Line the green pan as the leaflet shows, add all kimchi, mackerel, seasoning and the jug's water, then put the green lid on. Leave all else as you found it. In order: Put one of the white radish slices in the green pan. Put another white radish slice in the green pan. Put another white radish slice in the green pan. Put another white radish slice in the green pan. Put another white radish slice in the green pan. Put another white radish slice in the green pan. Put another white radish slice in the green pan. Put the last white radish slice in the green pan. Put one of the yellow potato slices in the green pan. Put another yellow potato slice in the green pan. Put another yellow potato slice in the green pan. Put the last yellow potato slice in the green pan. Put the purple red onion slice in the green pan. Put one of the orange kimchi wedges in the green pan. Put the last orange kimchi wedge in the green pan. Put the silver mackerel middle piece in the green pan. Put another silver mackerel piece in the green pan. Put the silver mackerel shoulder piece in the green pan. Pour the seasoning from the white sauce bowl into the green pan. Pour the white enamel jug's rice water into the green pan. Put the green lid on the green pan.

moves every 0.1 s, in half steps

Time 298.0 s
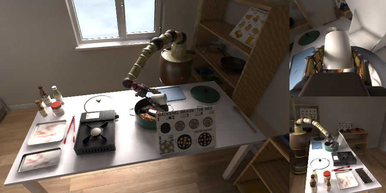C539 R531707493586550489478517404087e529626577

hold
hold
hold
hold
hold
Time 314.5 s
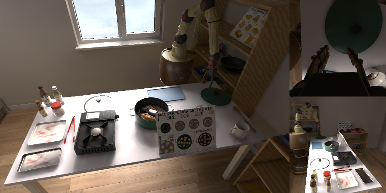C539 R653724568500600500542500409065e628562610

R506496499
R517496493
R534498487
R548498480
R561498475
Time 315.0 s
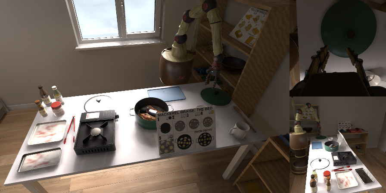C539 R662724564500600500542500409065e632563609

R568496471
R563496474
R554496479
R537496485
R522496491
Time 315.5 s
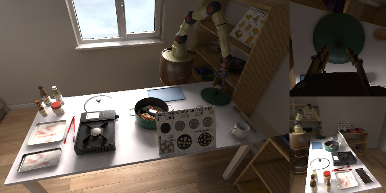C539 R677724558499600500542500409065e640568606

R510496497
hold
R498496501
hold
hold
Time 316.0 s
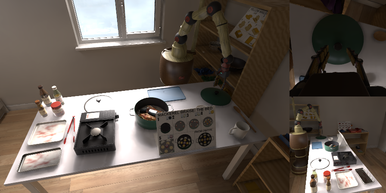C539 R678724558500600500542500409065e640569606

hold
hold
hold
hold
hold
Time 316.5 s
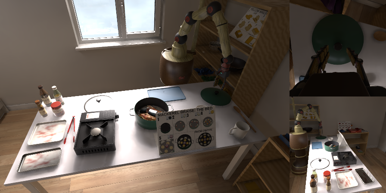C539 R678724558500600500542500409065e640568606

hold
hold
hold
hold
R496508500
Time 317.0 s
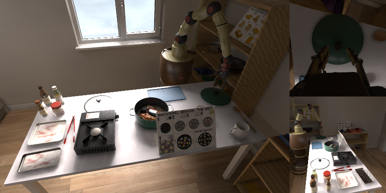C539 R678724558500600500542500409065e640568606

R496520500
R496536500
R497546499
R496548500
R496540500
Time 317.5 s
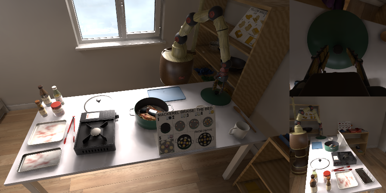C539 R677736557500600500542500409065e643575601

R498526501
R499514503
R499504503
hold
hold
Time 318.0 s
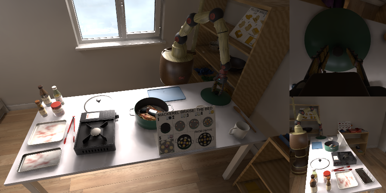C539 R678739557500600500542500409065e645579599

R496496502500500500463
hold
hold
hold
hold
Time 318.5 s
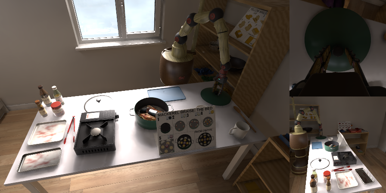C539 R677739557500600500542500409049e645578599

hold
hold
hold
hold
R498498501
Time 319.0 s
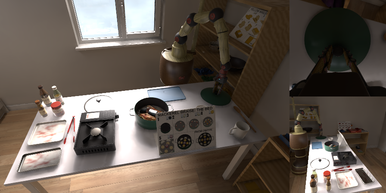C539 R677739557500600500542500409038e645578599

hold
hold
hold
hold
hold
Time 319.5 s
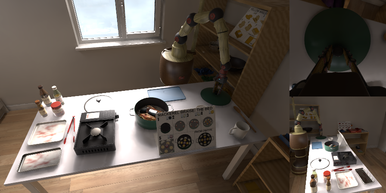C539 R677739557500600500542500409038e645579599

hold
hold
R498496501
R496486500
R490474498
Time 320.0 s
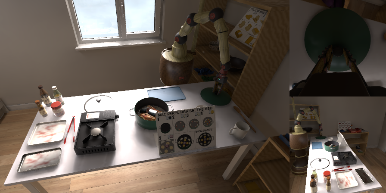C539 R677738557500600500542500409038e645578599

R478458491
R459448485
R435448475
R418454468
R411460463
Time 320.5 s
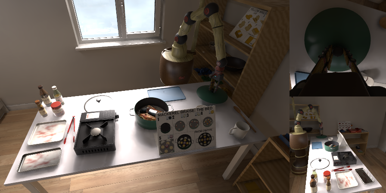C539 R664728552500600500543500410038e633570601

R410462461
R410462461
R409462464
R408464462
R406468463
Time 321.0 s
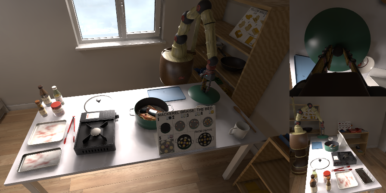C539 R637718540501600500543500410038e618564600

R406472461
R405474459
R405474459
R405474459
R404474462
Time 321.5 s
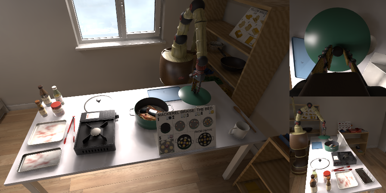C539 R612712529501600500543500410038e604563598

R406474461
R406474461
R404474458
R403478460
R404482462
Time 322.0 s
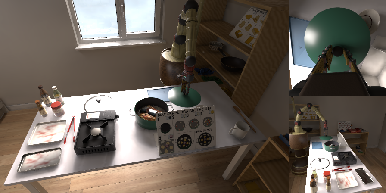C539 R586708519501600500543500410038e592564594

R405486459
R405490459
R405494459
R405494459
R406494461
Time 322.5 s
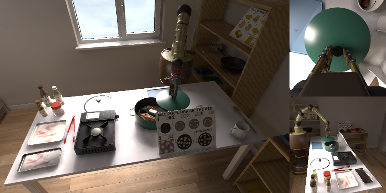C539 R560707507501600500543500410038e579570588

R406494461
R406494461
R406494461
R408494462499500503500
R408492462
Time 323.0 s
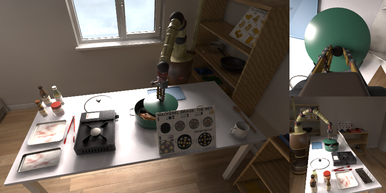C539 R534707496501600501543500410038e565581581

R414492464
R423494468
R443494478
R464494487
R487492496
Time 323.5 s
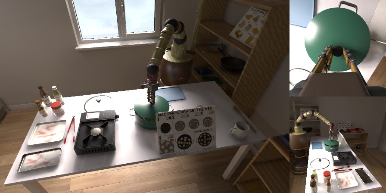C539 R517707489500600500543500410038e556591577

R498492501
hold
hold
hold
hold
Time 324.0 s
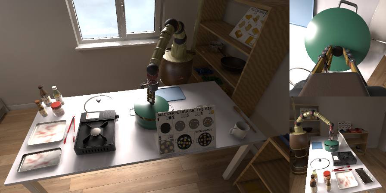C539 R517707489500600500543500410038e556591577

R505492502
R506492503
hold
R504494503
hold
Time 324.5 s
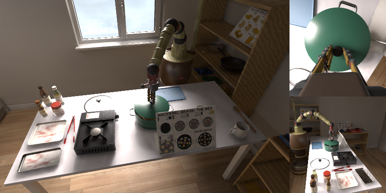C539 R518707489500600500543500410038e556591577

hold
hold
hold
hold
hold
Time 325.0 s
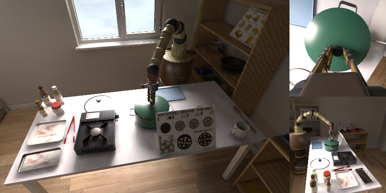C539 R518707489500600500543500410038e556591577

hold
hold
hold
hold
hold
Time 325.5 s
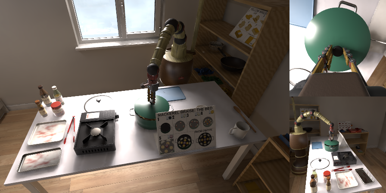C539 R518707489500600500543500410038e556591577

hold
hold
hold
hold
hold
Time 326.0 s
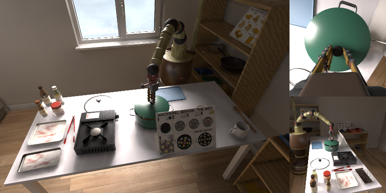C539 R518707489500600500543500410038e556591577

hold
hold
hold
hold
hold
